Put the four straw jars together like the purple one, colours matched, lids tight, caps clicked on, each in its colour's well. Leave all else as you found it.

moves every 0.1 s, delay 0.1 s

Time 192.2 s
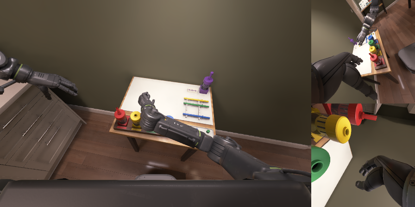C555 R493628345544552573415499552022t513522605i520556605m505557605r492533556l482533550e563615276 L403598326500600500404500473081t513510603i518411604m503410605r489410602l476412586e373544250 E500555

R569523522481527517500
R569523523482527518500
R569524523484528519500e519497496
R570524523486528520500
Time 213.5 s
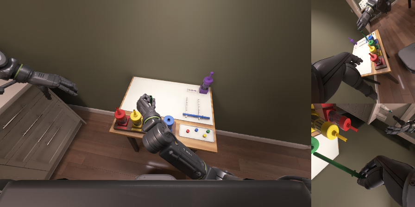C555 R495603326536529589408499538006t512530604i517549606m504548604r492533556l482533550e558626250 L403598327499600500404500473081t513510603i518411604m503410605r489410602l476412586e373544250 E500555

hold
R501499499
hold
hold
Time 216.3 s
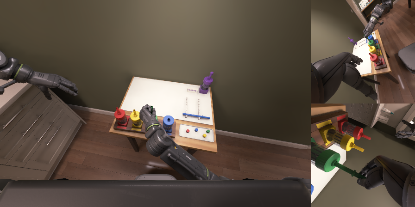C555 R495623326534536587407499537006t512530604i517549606m504548604r492533556l482533550e563626242 L403598327499600500404500473081t513510603i518411604m503410605r489410602l476412586e373544250 E500555

R501528498
hold
hold
hold
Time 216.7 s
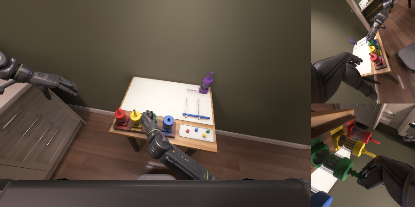C555 R495636326534536587407499537006t512530604i517549606m504548604r492533556l482533550e564626240 L403598327499600500404500473081t513510603i518411604m503410605r489410602l476412586e373544250 E500555

hold
hold
Rt500505499i500496499m500501501
R501499499500499501500t501500500i500499500m500499500
R501499499500500501500t500499500i500501500m500501500
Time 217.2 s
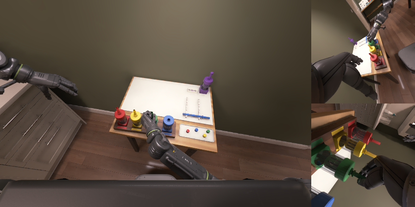C555 R495636326534536587407499536006t512529604i517549606m504548605r492533556l482533550e564626240 L403598327499600500404500473081t513510603i518411604m503410605r489410602l476412586e373544250 E500555

Rt500498500i500501500m500501499
Rt500498500i499502500m500502500
R501497499500500500500t500498500i499503500m500503500
R501488499t500495500i500507499m500506500
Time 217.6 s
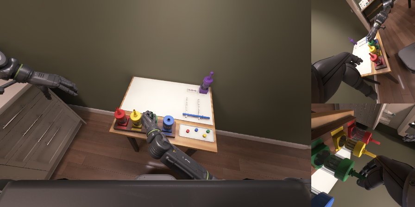C555 R495636326533537587407499536010t512527604i516551606m504549605r492533556l482533550e564626240 L403598327499600500404500473081t513510603i518411604m503410605r489410602l476412586e373544250 E500555

R501476499500501500500t500496500i502506499m501506500
R503463500498503501500i503504499
R507456501495507502500
R524462505491512504500i502500500
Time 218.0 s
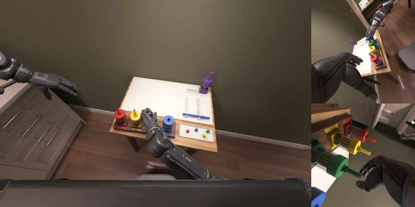C555 R495629326535538586407499538021t512523604i518557605m505556605r492533556l482533550e564626241 L403598327499600500404500473081t513510603i518411604m503410605r489410602l476412586e373544250 E500555

R543474508487517507500
R559493511483519510500t500499500
R568509513481520512500
R572520513479518514500
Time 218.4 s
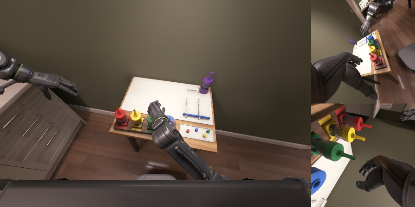C555 R508622329544552573415499553022t512522604i520557605m505556605r492533556l482533550e562626243 L403598327500600500404500473081t513510603i518411604m503410605r489410602l476412586e373544250 E500555

R573524514479517516500
R573526514479518518500
R573526514479522520500
R574526514480526522500
